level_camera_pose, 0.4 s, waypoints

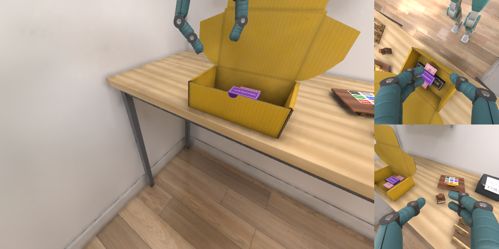R 403 39 117, 4 51 86, 100 -6 -1, 44, tips 0 -31 145, 12 31 147, -12 30 146. L 53 53 318, 31 92 -23, -94 33 7, 49, tips 0 35 146, 12 -31 147, -12 -32 147. Base. Head 34 39. Camera 1029, 0 63 78, 100 0 0
R601510279504551586600494499044t500500500i500500500m500500500 L513513329531592477406533507049t500500500i500500500m500500500 B500500500 E500500

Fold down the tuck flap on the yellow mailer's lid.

R591502298476547585593487533029t500510499i500491499m500493499 L507504335549579463413541472032t500488499i500509499m500510499 E500499
